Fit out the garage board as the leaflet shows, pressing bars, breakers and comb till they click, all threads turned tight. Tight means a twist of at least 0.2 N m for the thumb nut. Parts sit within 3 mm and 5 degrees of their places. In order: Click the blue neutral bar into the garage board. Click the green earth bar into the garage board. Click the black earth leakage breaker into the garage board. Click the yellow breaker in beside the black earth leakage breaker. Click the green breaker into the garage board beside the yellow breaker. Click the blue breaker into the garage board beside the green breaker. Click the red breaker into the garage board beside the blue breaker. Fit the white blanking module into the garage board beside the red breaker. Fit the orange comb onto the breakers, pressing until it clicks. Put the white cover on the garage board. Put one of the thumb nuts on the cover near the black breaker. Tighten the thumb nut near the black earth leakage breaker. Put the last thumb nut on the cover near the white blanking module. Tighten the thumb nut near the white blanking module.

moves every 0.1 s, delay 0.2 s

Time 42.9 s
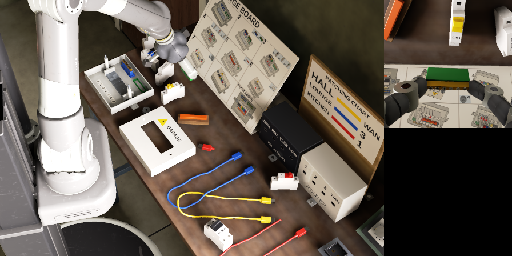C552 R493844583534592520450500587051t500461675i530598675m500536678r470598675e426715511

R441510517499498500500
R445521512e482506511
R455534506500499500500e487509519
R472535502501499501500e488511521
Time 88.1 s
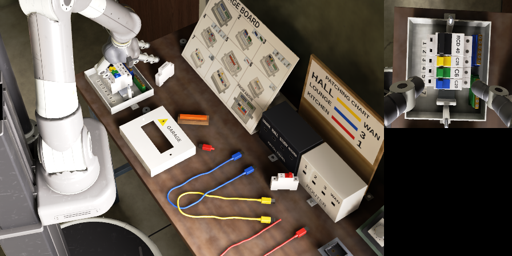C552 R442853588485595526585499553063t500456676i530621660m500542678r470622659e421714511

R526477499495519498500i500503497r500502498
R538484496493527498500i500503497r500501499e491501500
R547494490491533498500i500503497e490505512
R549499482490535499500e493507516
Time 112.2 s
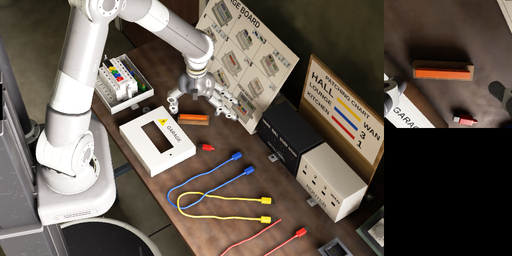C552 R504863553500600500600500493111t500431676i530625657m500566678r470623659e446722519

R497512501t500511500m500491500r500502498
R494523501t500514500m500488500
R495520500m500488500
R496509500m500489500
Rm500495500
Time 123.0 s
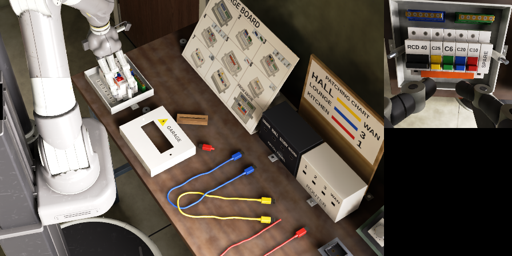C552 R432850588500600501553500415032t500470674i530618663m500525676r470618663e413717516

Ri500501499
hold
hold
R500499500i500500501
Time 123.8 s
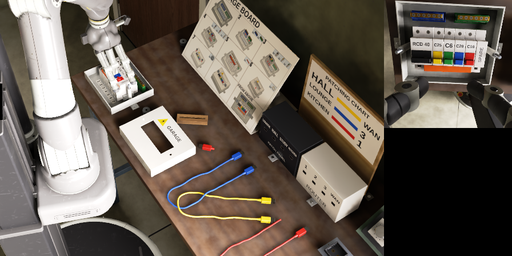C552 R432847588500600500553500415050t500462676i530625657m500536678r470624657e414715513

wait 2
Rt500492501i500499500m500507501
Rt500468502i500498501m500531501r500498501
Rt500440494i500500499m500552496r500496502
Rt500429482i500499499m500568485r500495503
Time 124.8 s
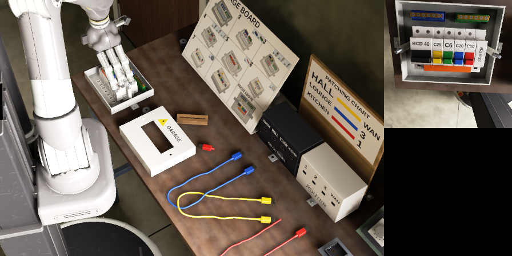C552 R432847588500600500553500415152t500397667i530617664m500603670r470620659e414715513

Rt500495496
R501500499500497500500t500511509i500485507m500485510r500483511
R502500498500492500500t500510509i500490505m500488508r500486509
R505500495500484499500t500510508
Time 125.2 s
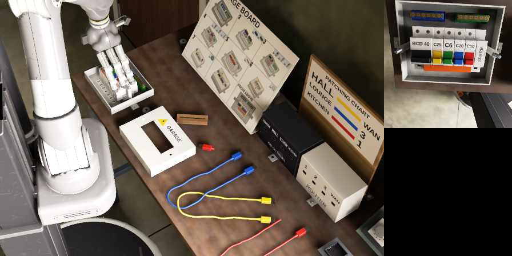C552 R432847588500600500554500416152t500382657i530617663m500617661r470619660e414715513

R508499491501474499500i500498499
R511499489501467499500
R512500488501464499500
R512500488501463500500
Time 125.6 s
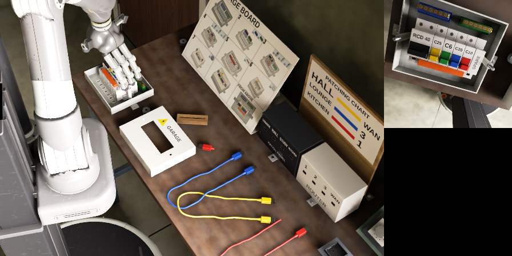C552 R435847585501600501578500437152t500392666i530606669m500606668r470606668e416714511

R513500487501462500500
R513500487501462500500
R513500487501463500500
R513499487501463500500
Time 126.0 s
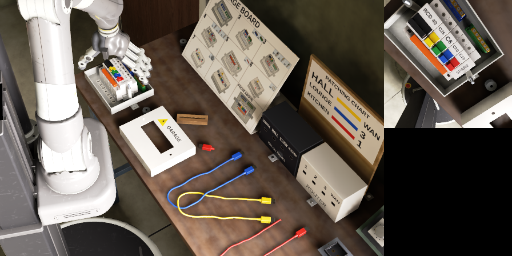C552 R440847580500600503599500483152t500392666i530605668m500606668r470606669e421712506

R513499486501462500500
R513500486501462500500
R513501486501462501500
R513500487501462501500
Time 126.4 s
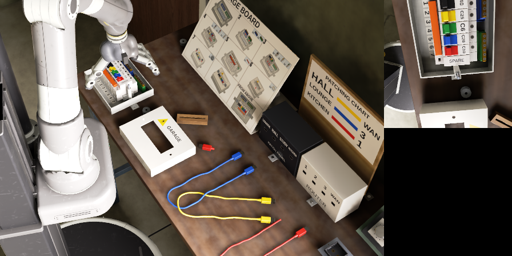C552 R446846573498600505588500548152t500392666i530605668m500606668r470606669e425711501

R513499486500463501500
R513499485500463501500
R513500485500462501500
R513501485500462502500
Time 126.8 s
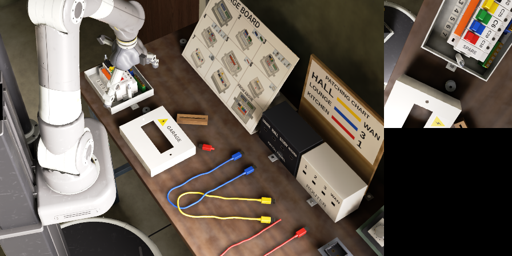C552 R452846567494600503547500588152t500392666i530605668m500606668r470606669e429710498

R513500485500462502500
R513500485499462501500e502500500
R512500484499462501500
R511500484499462501500
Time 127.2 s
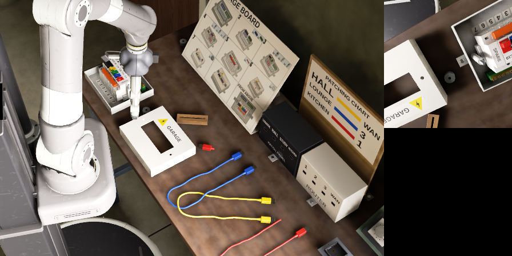C552 R457846561490600500496500600152t500392666i530605668m500606668r470606669e432710497

R512500483499463501500
R512500483499463501500
R511500483498462501500
R511500482498462501500
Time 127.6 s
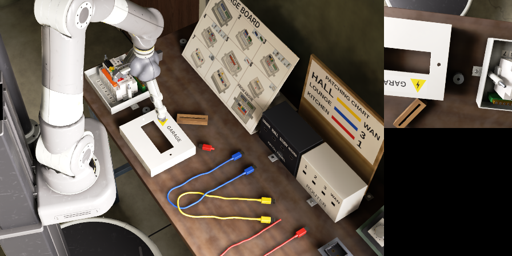C552 R463846553491599493435500576152t500392666i530605668m500606668r470606669e433710496

R510500482498463500500
R510500482498463500500
R509500482498462500500
R509501481498462500500
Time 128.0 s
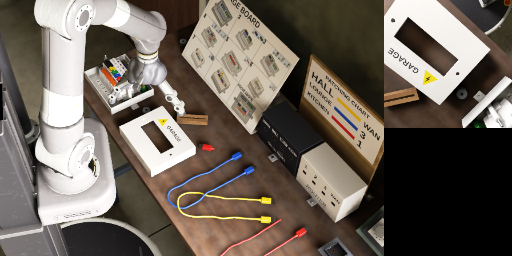C552 R468847545496599486404500527152t500392666i530605668m500606668r470606669e433710494

R508504480498463500500
R507513482499466499500
R506526485499472499500
R504531489499480499500
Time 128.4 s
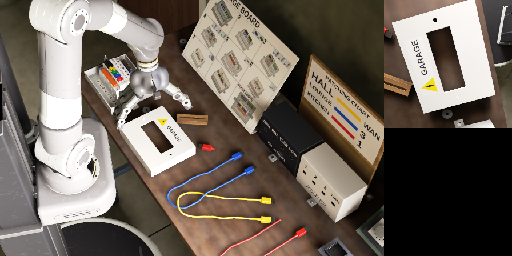C552 R472847537504599484403500476152t500392666i530605668m500606668r470606669e432709490

R502525495499490500500
R500515498500497500500
R500506499
hold
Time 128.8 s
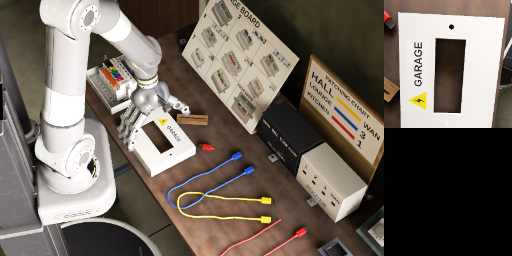C552 R474860532509598485416500446152t500392666i530605668m500606668r470606669e436710495

hold
R500519499t500506505i500494505m500492506r500492506e507506519
R500535499t500511507i500489507m500488508r500488508
R500528500t500512508i500489508m500487508r500487508
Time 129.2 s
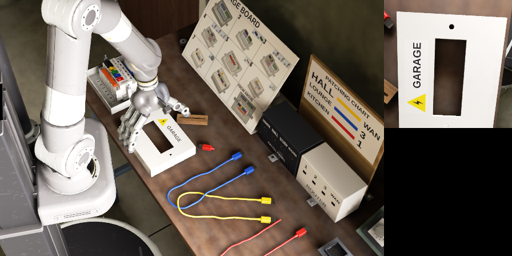C552 R474861532510599486416501446152t500392666i530605668m500606669r470606669e437711496

R500511499t500514507i500487507m500486506r500486506
R500502498t500511505i500489504m500488503r500493502
Rt500508502i500494502m500496501r500501499
R500501501t500495498
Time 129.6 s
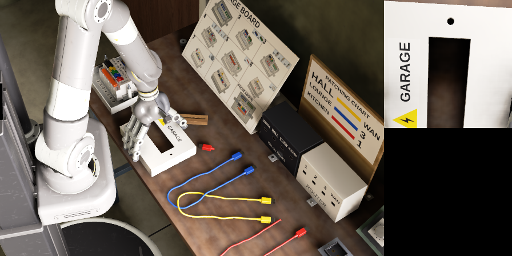C552 R474871532509598485416500446152t500404674i530593677m500591677r470592677e442715506

Rt500501500i500497501m500495502r500492503
R500500500t500508504i500492503m500490504r500488505
Rt500517507i500491504m500488504r500485506
Rt500517507m500491503r500490504
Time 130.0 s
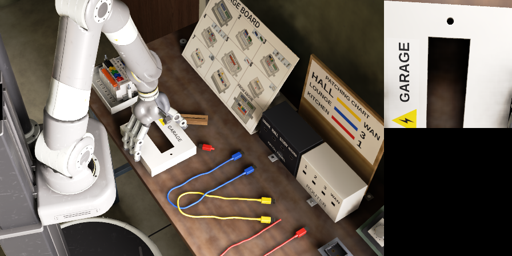C552 R474871532510598485416500446152t500403673i530590678m500589677r470593676e442715506

Rt500522509i500489502m500487502r500487502
hold
hold
R500493500r500491502
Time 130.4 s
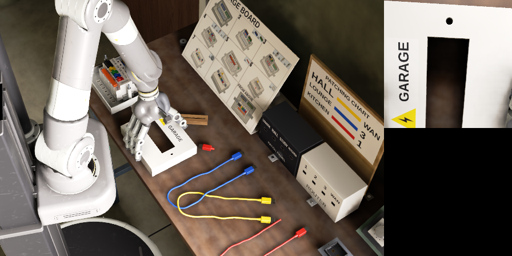C552 R474871532510598486416500446152t500404674i530586679m500586678r470586678e442715506

R500484500
R500470500
R499458502
R495454514t500514504i500493501m500493502r500492502
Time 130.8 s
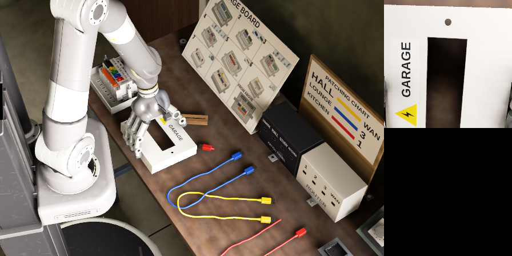C552 R474868532510598486416501446152t500406675i530585678m500585678r470586677e440713503

R490458528t500507502m500498501r500496502
R483471542t500488494i500508498m500510498r500507499
R487488532t500487494r500509498
R495499512t500488494i500509498
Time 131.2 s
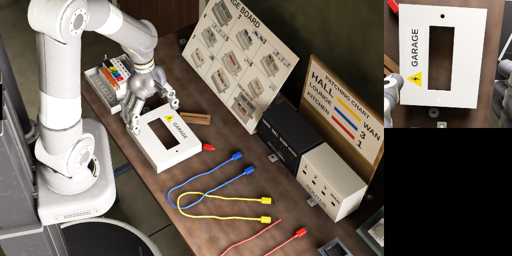C552 R471847540510599486416501446125t500426682i530574680m500574681r470575680e431708490

hold
hold
hold
R501500498t500495500i500505500m500505500r500505500
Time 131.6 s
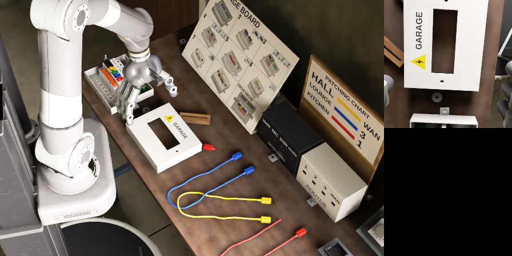C552 R468846546510598485416500446147t500414676i530584678m500584678r470584678e431709492

R503501495t500487496i500513496m500513496r500513496
R506503492t500480490i500520490m500520490r500520490
R509506488r500516491
R512511483
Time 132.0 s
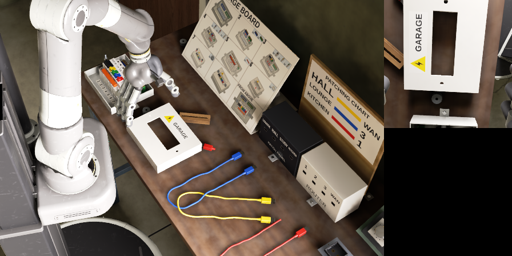C552 R469846545510598485416500446152t500409676i530589678m500589678r470589678e431709492

R512515481500501500500
R510519483i500502499
R508521487
R505519491
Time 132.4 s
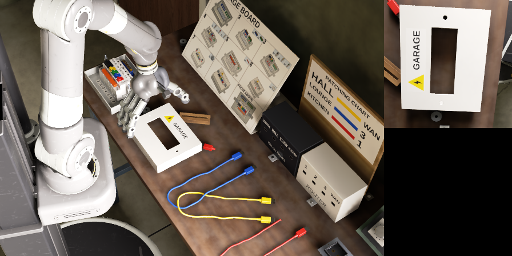C552 R473851538509599485415500447152t500394667i530605669m500605669r470605669e433709492

R503515495
R501510498
R500506499
hold
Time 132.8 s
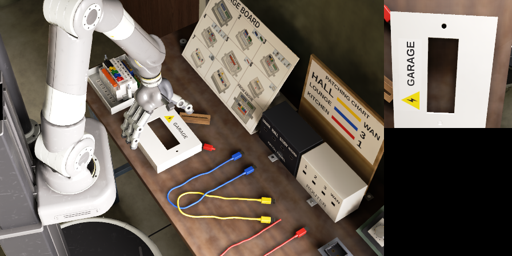C552 R476860534509598485415500447152t500392666i530606668m500605668r470605669e437711497

hold
hold
R502518500t500506505i500492506m500493505r500492505
R503534500t500510507i500488508m500489507r500489507
R504528502t500511507i500488508m500489507r500489507
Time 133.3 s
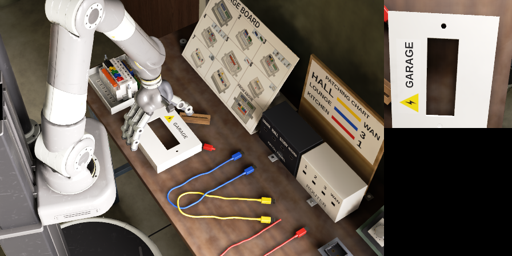C552 R476861534509598485415500447152t500392666i530606668m500605668r470605669e438711498

R504511502t500514507i500487506m500489506r500490506
R503502501t500512505i500488503m500491504r500490504
R503501502t500497499i500495502m500491503r500491503
R502500502m500497502r500501500
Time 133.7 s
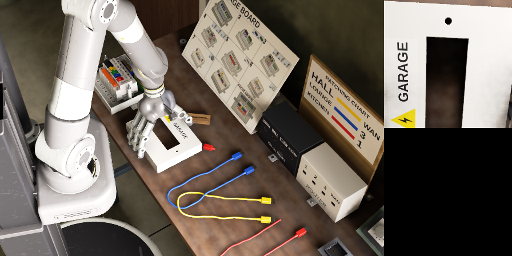C552 R478871535509598485415500447152t500401672i530595676m500595675r470595675e445716507

R501500501t500502501i500497502m500496502r500500501
Rt500514506i500492503m500496502r500499501
Rt500520507i500490503m500492502r500492503
Rt500516506m500493502r500491503
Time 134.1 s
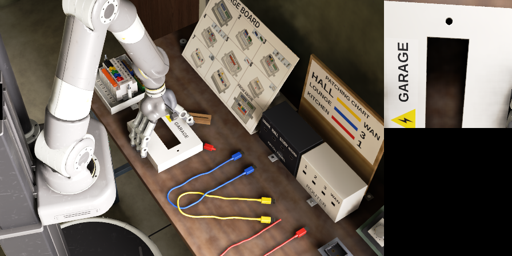C552 R478871535509598485415500447152t500400672i530589678m500589678r470591677e445716507

Rt500521508i500485502m500487502r500486504
hold
Rt500520508r500488504
Rm500490502r500491503
hold
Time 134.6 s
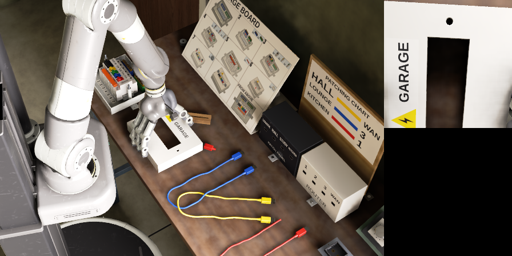C552 R479871535510599486415501447152t500404674i530585678m500586678r470588678e445716507

R500499500
R500494500
R500485500
R499471502
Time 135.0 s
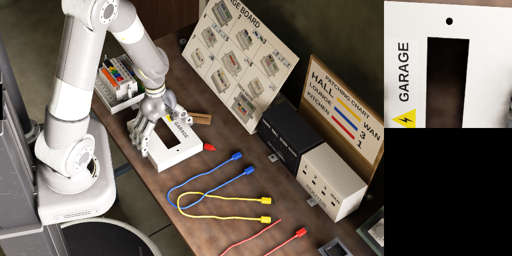C552 R479871535510599486415501447152t500404674i530585677m500586677r470588678e445716507

R497458508
R492452521t500516506m500491503r500492502
R484453536t500509503i500499501m500496502r500494501
R477462546t500489494i500511497m500508498r500505497
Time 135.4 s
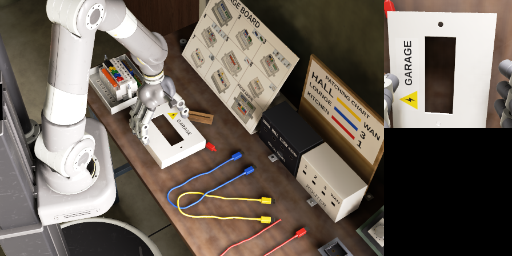C552 R477856538510599486415501447132t500422681i530574680m500577680r470580681e439711498

R483480532t500488495i500509498m500507498r500507498
R494495511t500495498i500503499m500503499r500503499
Rt500494497i500504499m500505499r500504499
R500500499500500500500t500496497i500505499m500505499r500504499
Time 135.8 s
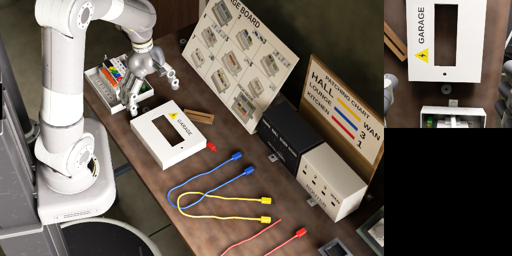C552 R470843552510598485415501447138t500419679i530580679m500580679r470581679e433710495

R500500500500504500500t500486495i500514497m500514497r500513497
R501500499500509500500t500479491i500520492m500520492r500519492
R504500497500518500500t500480490i500519491m500519491r500519491
R505500496500528500500m500513492r500512492
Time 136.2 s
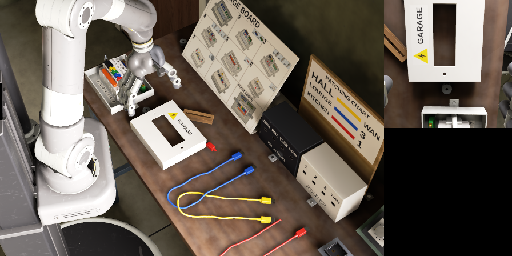C552 R470843552509598485413500451152t500409676i530589677m500590677r470590678e434710495

R506500495500534500500
R506500494500536500500
R506500494500536500500i500501499
R506500494500536500500
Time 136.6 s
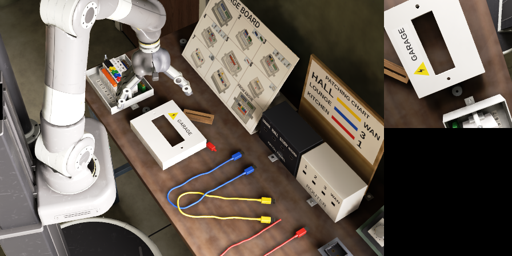C552 R472843550502598482400501493152t500394667i530605669m500605669r470604669e435710497

R506500494500537500500
R506500494500537500500
R506500493501536500500
R505500493501536500500
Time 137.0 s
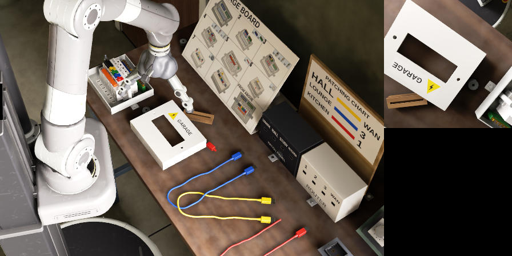C552 R475843548493598484409501542152t500392666i530605669m500606668r470605669e438711497

R505499493500537500500
R505499493500537500500
R505500493500536500500
R505500493500536500500
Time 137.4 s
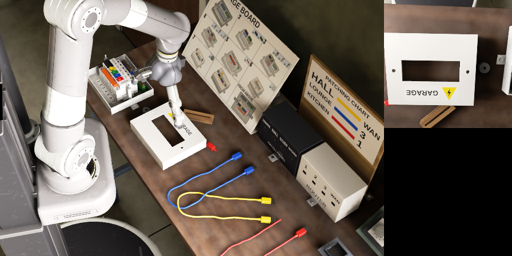C552 R477843545486599491448500585152t500392666i530606668m500606668r470605669e438710495

R505500493500537500500
R505500493501536500500
R504500492501536500500
R504499492500537500500
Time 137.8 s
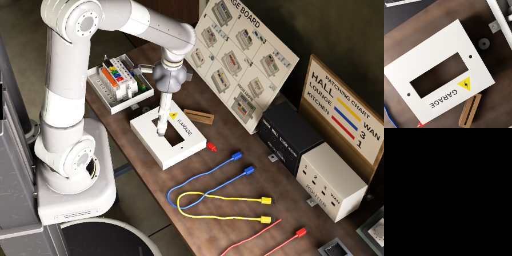C552 R479843543483599500503501600152t500392666i530606668m500606668r470605669e437710491

R504505492500536500500
R504514493500536500500
R504526494500531500500
R503536495500524500500e513506520
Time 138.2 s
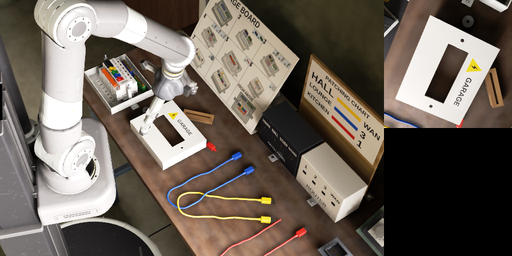C552 R481845539486598511562500578152t500392666i530606668m500606668r470605669e435708487

R501533497500514499500
R500523499500505499500
R500512499
hold
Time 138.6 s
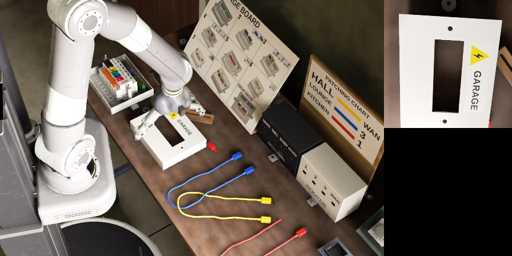C552 R482857537490599514583500556152t500392666i530606668m500606668r470605669e440711494

hold
hold
R500500500
R500506500t500506504i500494504m500493504r500495503
